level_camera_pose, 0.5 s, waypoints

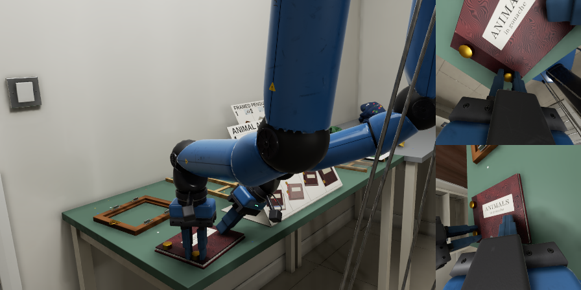R -9 403 849, -68 73 4, 52 44 73, 0. L -72 406 738, 0 100 0, 98 0 -18, 22. Base. Camera 433, -1 21 98, 100 5 0
R498601462432573504552544573000 L482602435500600500598500482022 B500500500

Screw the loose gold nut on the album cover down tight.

R498603462433574504553543573001 L482602435500600500526500403000
